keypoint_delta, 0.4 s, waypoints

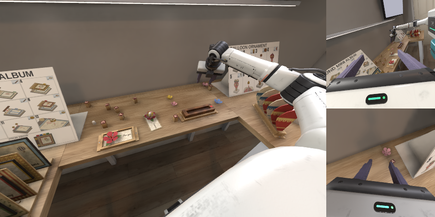R 266 340 642, 13 82 55, 97 1 -24, 64. L -426 137 29, 59 7 81, 78 21 -59, 128. Base. Head -29 42. Camera 417, 0 67 74, 100 0 0

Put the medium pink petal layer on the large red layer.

R519503523517501505513499490 L500500500 B500500500 E500499
